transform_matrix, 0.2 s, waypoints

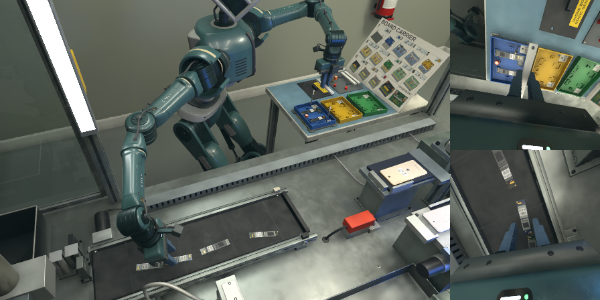R 214 -751 33, 27 20 -94, 59 -80 -1, 32. L 427 180 122, 1 0 -100, 70 71 1, 13. Base. Camera 555 -1099 894, -31 65 -69, 90 43 -1
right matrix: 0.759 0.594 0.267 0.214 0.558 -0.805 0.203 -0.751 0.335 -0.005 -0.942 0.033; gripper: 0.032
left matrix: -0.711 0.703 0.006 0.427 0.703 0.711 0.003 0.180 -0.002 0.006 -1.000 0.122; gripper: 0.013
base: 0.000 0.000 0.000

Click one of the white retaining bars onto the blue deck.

right matrix: 0.759 0.594 0.268 0.214 0.558 -0.805 0.203 -0.751 0.336 -0.005 -0.942 0.033
left matrix: -0.710 0.704 0.007 0.420 0.704 0.710 -0.003 0.134 -0.007 0.003 -1.000 0.102; gripper: 0.000
